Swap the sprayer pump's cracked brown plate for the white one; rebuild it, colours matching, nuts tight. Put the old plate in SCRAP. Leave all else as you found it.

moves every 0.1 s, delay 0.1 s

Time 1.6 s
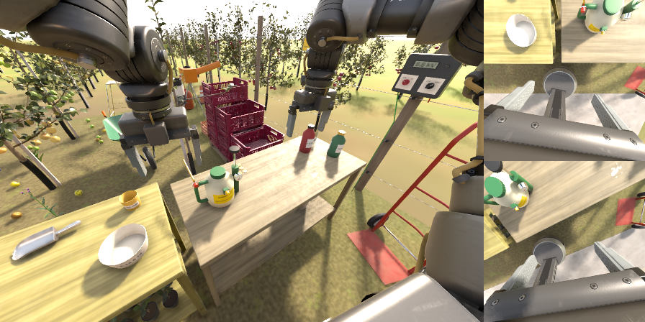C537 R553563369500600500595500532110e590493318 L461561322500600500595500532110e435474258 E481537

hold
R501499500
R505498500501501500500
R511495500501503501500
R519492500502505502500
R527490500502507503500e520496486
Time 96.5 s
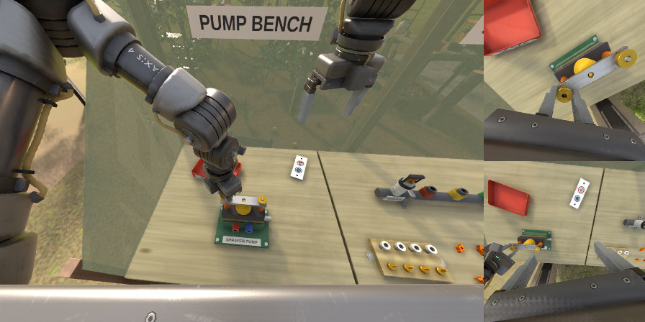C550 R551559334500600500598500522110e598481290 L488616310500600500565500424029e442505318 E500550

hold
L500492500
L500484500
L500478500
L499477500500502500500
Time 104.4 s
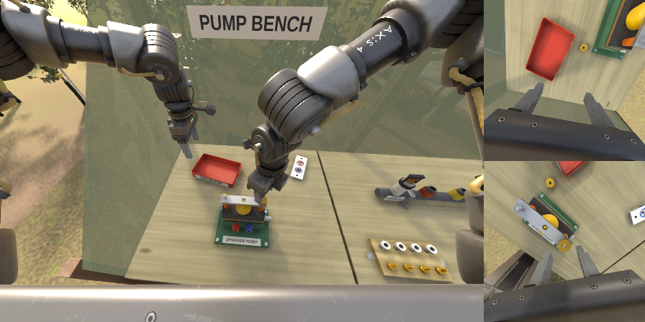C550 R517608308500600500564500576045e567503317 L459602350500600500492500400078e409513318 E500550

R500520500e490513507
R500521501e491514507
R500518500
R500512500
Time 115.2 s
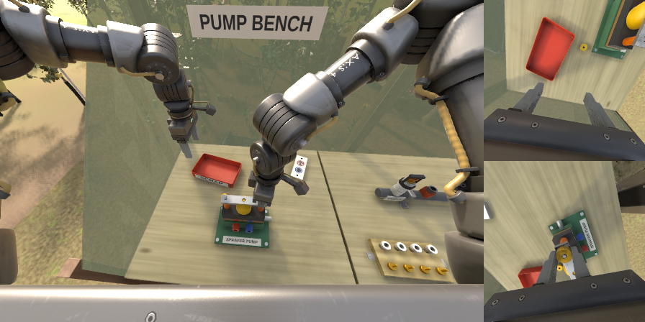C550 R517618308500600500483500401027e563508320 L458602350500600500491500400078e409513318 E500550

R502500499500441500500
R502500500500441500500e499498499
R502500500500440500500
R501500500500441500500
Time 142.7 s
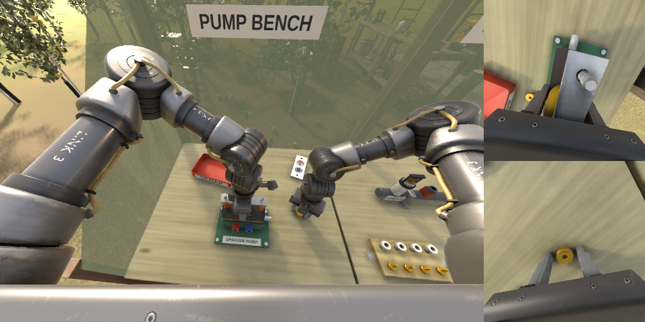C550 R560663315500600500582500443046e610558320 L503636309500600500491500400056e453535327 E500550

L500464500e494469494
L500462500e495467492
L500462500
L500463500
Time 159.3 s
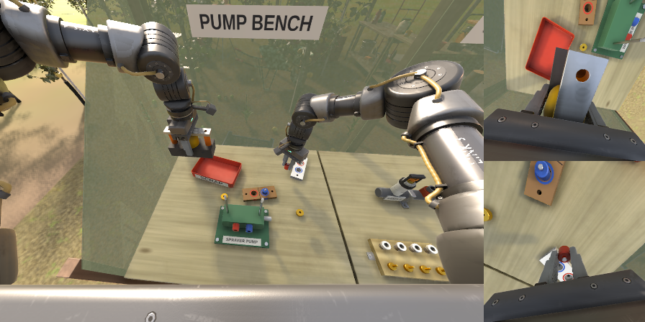C550 R557647366499600499429500570022e592545327 L459601350500600500491500400056e409513318 E500550

R542511529501482499500e508521499
R538510526501482499500
R530509519500481499500
R521504515501482500500e498508501
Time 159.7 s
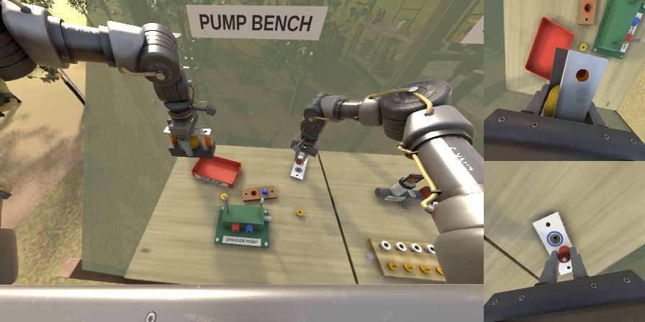C550 R573651377500600499413500549022e593551327 L459602350500600500491500400056e409513318 E500550

R510502507501489500500e500507500
Re501503500
hold
hold
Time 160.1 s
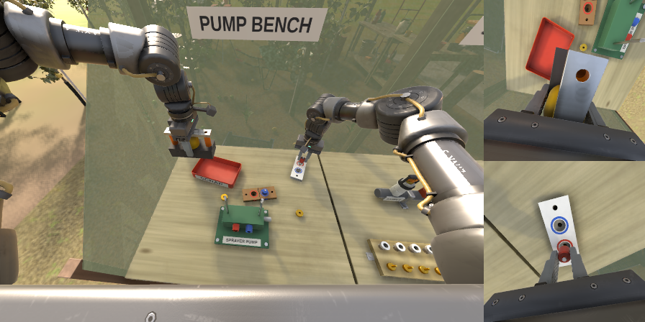C550 R576653379500600500409500541022e593554327 L459603350500600500491500400056e410513318 E500550

hold
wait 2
R500506500
R500511500
R499513500
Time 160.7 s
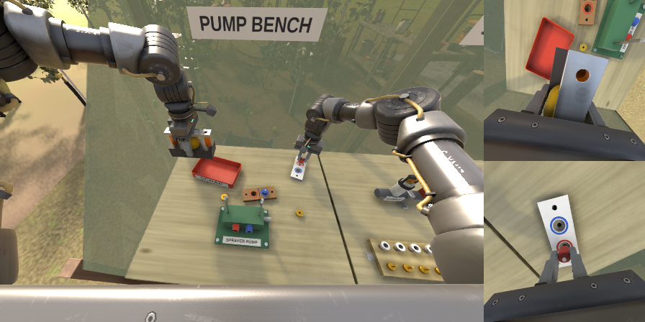C550 R576655379500600500409500541022e593556327 L459602350500600500491500400056e410513318 E500550

R499509500
R500508499
R500506499
R500504500
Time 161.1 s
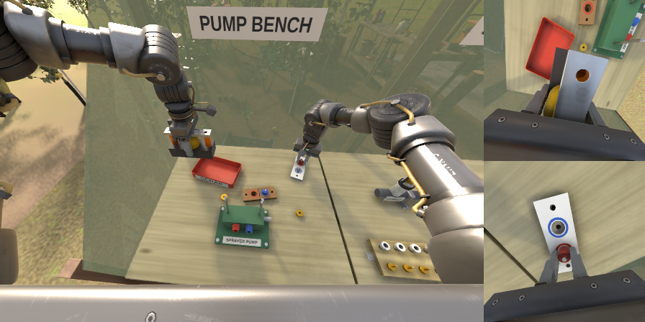C550 R576659379500600500409500541022e592558327 L459603350500600500491500400056e410513318 E500550

hold
hold
hold
R500500499500500500520
hold
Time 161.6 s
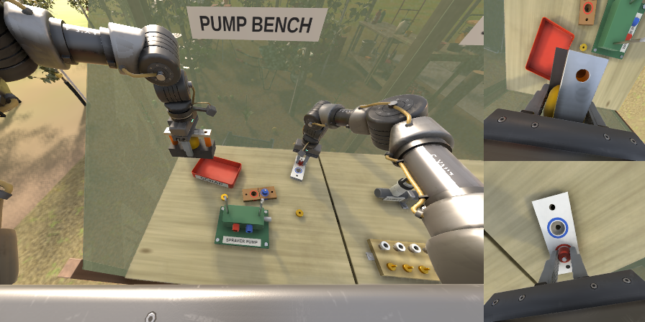C550 R576659379500600500409500541022e591559327 L459603350500600500491500400056e410513318 E500550

hold
hold
hold
hold
R500495500
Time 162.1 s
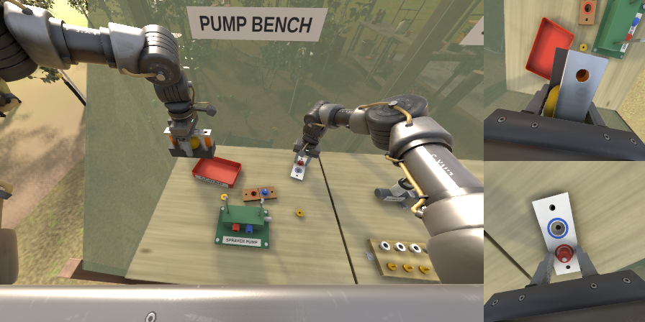C550 R576659379500600500409500541042e591559327 L459603350500600500491500400056e410513318 E500550

R500487500
R498477498500503500500
R495470495500508500500
R487469488500514500500
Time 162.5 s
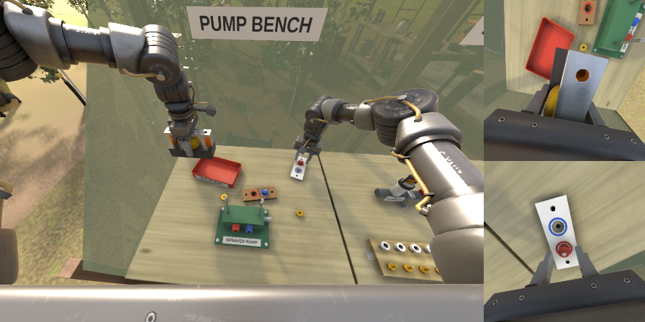C550 R575651379500600500411500545042e594553326 L459603350500600500491500400056e410513318 E500550

R477474479499517500500
R468480472499518500500
R463487468500519500500
R460493466500519500500
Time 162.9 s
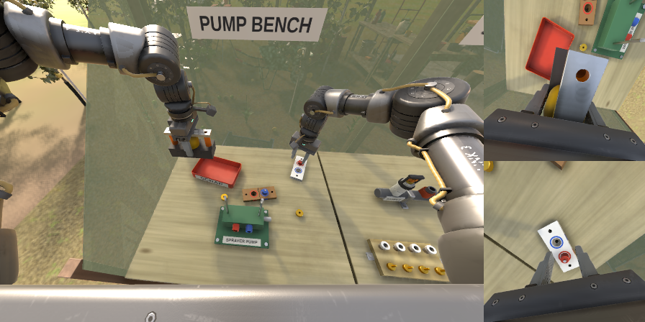C550 R563643368500600500425500567042e598548325 L459603350500600500491500400056e410513318 E500550

R461498466500518500500
R461501466499519500500e491504504
R460503466499519501500e485499505
R460506466499519500500e480498507
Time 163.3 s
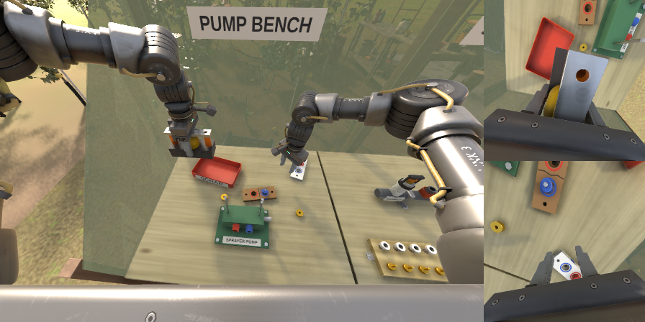C550 R546643355500600500445500584042e594549326 L459603350500600500491500400056e409513318 E500550

R461508467500518500500e476504506
R463512467500519500500
R466515470500519500500
R474517478500519501500
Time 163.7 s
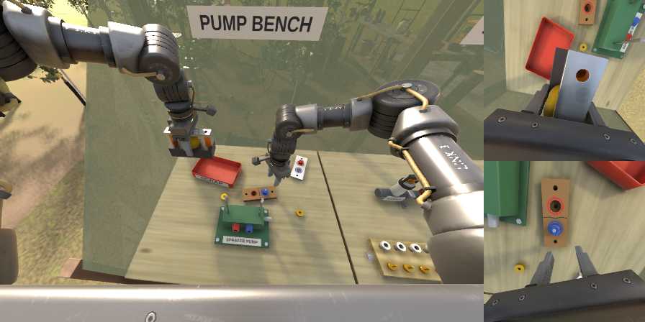C550 R531647342500600500469500595042e585553329 L459602350500600500491500400056e410513318 E500550

R483518485499519501500
R493513493499515500500
R498507497
R500502499
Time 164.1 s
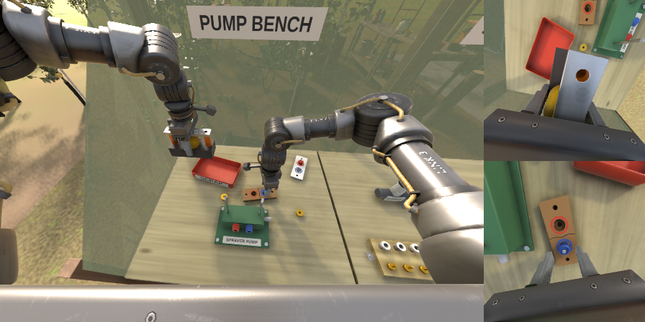C550 R526652338500600499489501599042e581559329 L459602350500600500491500400056e410513318 E500550

hold
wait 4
R500507500501500500500
R501513501
R501515500
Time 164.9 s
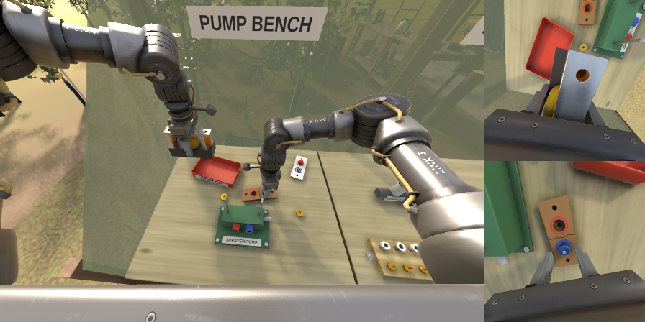C550 R526654338500600500489500599042e581561329 L459602350500600500491500400056e410513318 E500550

R500512500
R500508499
hold
hold
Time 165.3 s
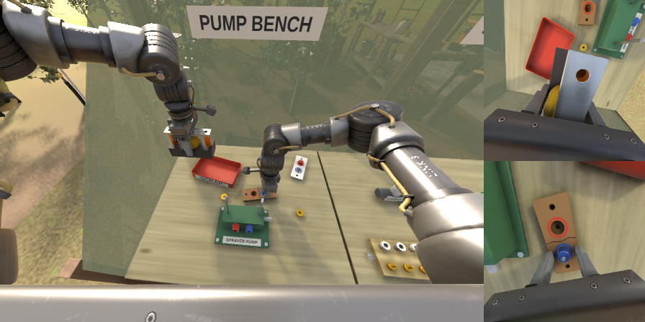C550 R526659338500600500489500599042e580563329 L459602350500600500491500400056e409513318 E500550

R500499499500500500460
R500499500500500500460
R500499500500500501462
hold
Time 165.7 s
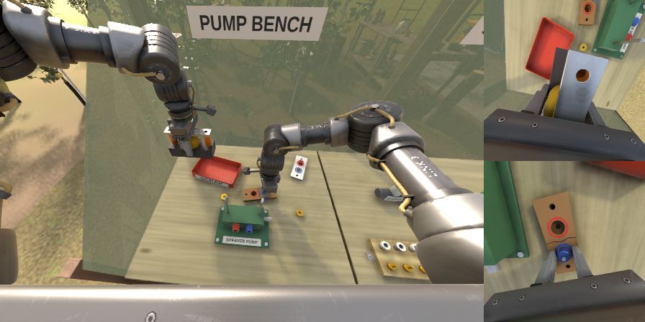C550 R527659338500600500489500599023e581563329 L459602350500600500491500400056e410513318 E500550

R500499499
R500493499
R500485499
R500479500
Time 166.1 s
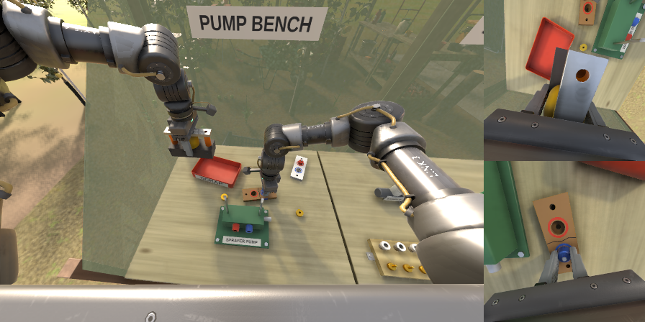C550 R526657338499600500489500599022e581561329 L459602350500600500491500400056e409513318 E500550

R501478501500499500500e502480501
R507479504500493499500e505481500
R514482508500486499500e510483499
R522486515500482500500e518485497
